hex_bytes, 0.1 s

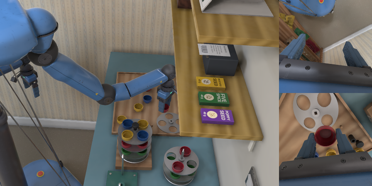R 179 1118 1195, 0 100 0, -57 0 -82, 50. L -551 1179 1357, 1 100 0, -70 0 72, 94. Base. Camera 2085, 3 65 76, 100 -5 0

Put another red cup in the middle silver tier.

9178627C98017FA7E18C8800800800800800800000800800800
